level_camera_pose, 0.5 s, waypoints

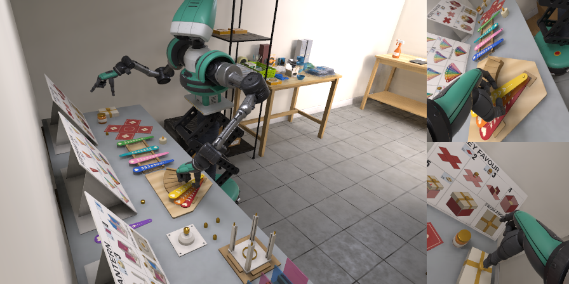R -594 586 1553, -28 95 -11, -84 -30 -45, 72, tips 15 -12 123, 15 106 124, 6 44 75, -10 40 67, -21 39 59. L -54 723 918, -1 100 -5, 78 -3 -63, 12, tips 16 -28 106, 17 -66 108, 6 -45 63, -10 -43 56, -22 -42 51. Base. Camera 747, 3 49 87, 100 -6 0
R351647638472595489416470455072t500500500i500500500m500500500r500500500l500500500 L487681479499600495578497437012t500500500i500500500m500500500r500500500l500500500 B500500500

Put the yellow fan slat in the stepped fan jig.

Rm500499500 L486683479499600495578497437000t500490495i502509496m500500501
